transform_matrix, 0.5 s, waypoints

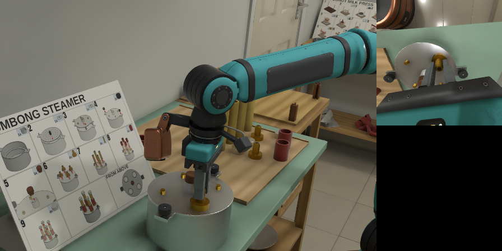R 409 584 965, -1 0 -100, -19 98 0, 20. Camera -23 1442 1514, 45 -81 -39, -86 -51 7
matrix: -0.982 -0.186 -0.006 0.409 -0.186 0.982 -0.001 0.584 0.006 0.000 -1.000 0.965; gripper: 0.020

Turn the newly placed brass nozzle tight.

matrix: -0.541 0.841 -0.003 0.410 0.841 0.541 -0.004 0.584 -0.002 -0.005 -1.000 0.964; gripper: 0.000
